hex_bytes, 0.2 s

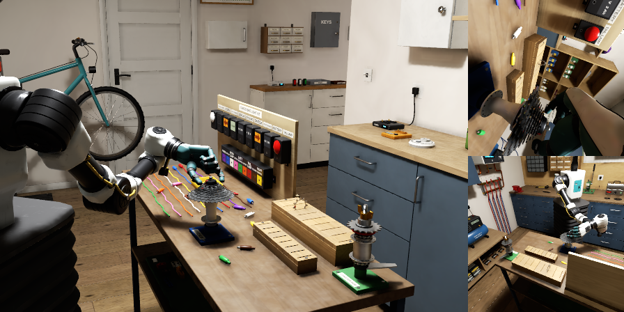R -65 415 1314, 36 36 -86, 92 1 39, 33, tips 15 14 125, 15 80 126, 6 43 72, -10 40 64, -21 39 58. Base. Camera 581, 0 25 97, 100 -1 0

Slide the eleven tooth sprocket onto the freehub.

7EE8007E5800800800A8E8008008008008008008007FF80D8017FF80C7FF80080F800800800
